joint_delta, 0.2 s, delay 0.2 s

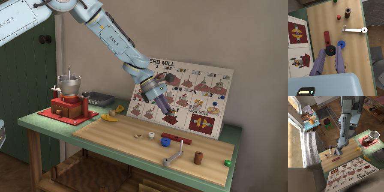R joints -23 50 -10 84 -62 41 -90, 719 92 138, 48 -44 -76, -67 -74 0, 27. Torso joints 480. Base. Camera 410 -625 429, 29 91 -30, 96 -28 7

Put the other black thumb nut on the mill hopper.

R413400489616487544545473 B500500500
